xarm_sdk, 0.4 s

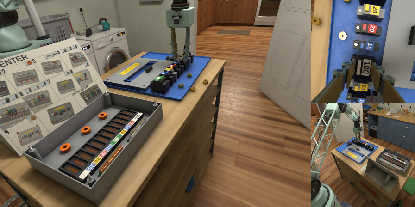R 899 417 961, 0 0 -100, -100 -5 0, 43. Base. Camera 1305 -487 1312, -46 69 -55, 86 51 -9
arm.set_servo_cartesian([898.9, 417.3, 960.6, 179.9, 0.0, -87.2])
arm.set_gripper_position(207)
base.move(0.0, 0.0, 0.0)

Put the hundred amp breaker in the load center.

arm.set_servo_cartesian([898.6, 413.1, 1030.9, 180.1, 0.1, -90.2])
arm.set_gripper_position(162)
